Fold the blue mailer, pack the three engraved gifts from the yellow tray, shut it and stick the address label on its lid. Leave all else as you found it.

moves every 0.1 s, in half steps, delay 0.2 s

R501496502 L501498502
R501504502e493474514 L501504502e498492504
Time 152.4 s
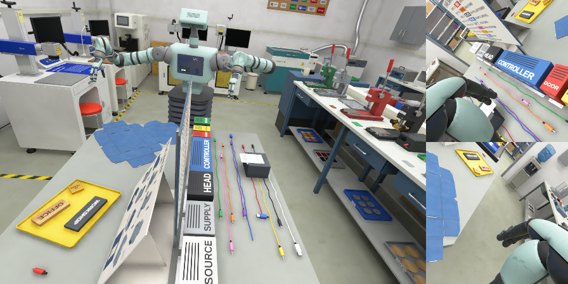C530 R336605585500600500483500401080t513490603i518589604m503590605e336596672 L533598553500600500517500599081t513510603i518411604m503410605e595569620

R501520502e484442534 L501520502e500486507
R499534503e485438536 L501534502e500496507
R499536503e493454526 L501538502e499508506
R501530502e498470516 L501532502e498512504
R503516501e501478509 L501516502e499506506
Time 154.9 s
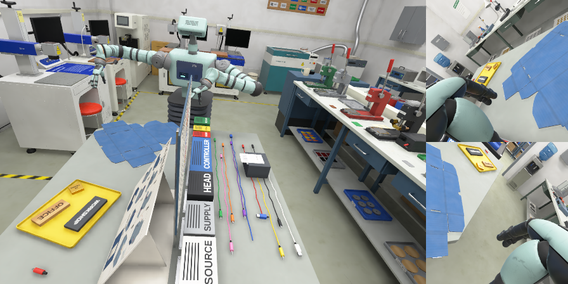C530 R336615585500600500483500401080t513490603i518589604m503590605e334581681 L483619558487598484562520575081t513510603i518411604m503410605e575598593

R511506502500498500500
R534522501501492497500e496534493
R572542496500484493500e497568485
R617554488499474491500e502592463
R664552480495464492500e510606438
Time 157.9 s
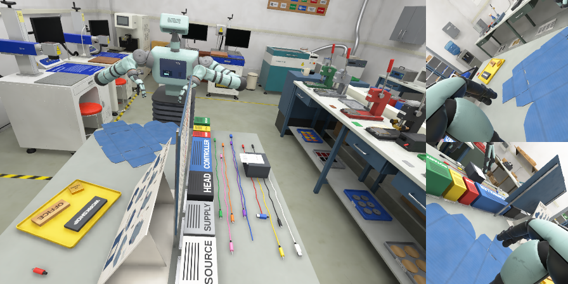C530 R398622578513598484562480425080t513490603i518589604m503590605e319620628 L466620565490598482549521585081t513510603i518411604m503410605e553598614

B500438539
B501436541
B501434542
B500432543
B501431544
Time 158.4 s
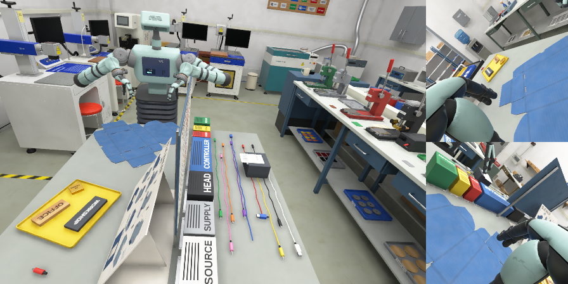C530 R379622573515598486573479435080t513490603i518589604m503590605e295620610 L448619570492598481536521591081t513510603i518411604m503410605e527599631

B501429546
B501428546
B501427546
B501427547
B501426547
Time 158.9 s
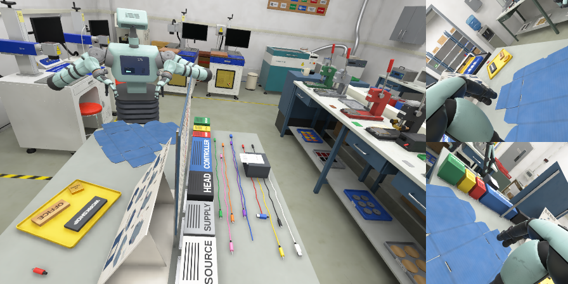C530 R359622563518598489583479449080t513490603i518589604m503590605e269620585 L427619572496598480520521596081t513510603i518411604m503410605e495599645

B501427546
B501428546
B501429545
B501431544
B501432543
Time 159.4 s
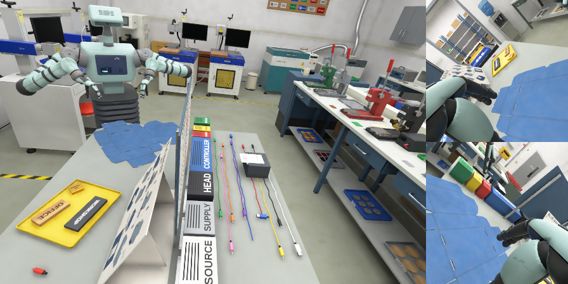C530 R340622548519598493591479464080t513490603i518589604m503590605e248620555 L405619570500598479502521598081t513510603i518411604m503410605e459599655

B501434542
B500437541
B500439539
B501441537
B501445535
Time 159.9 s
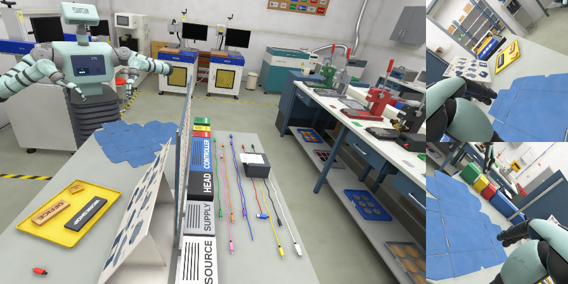C530 R325622533520598496596479480080t513490603i518589604m503590605e233620524 L386620565503598480486520597081t513510603i518411604m503410605e425599657

B500449533
B500452531
B500456528
B499460525
B499465522
